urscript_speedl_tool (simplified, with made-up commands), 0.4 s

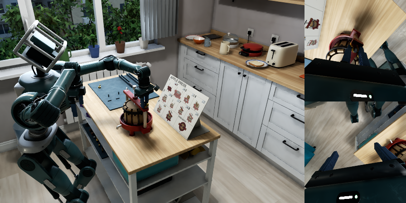R -371 640 1078, -1 100 0, 0 0 100, 110. L -52 762 1314, 0 100 0, -70 0 -72, 22. Base. Camera 1000, 0 49 87, 100 1 0

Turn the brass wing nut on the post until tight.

right: speedl(in_tool([0.000, 0.000, 0.000, 0.00, 0.00, 0.00]), a=5)
right: rq_move(0)
left: speedl(in_tool([0.000, 0.000, 0.000, 0.00, 0.00, 0.02]), a=5)
left: rq_move(174)
set_base([0.000, 0.000, 0.000])
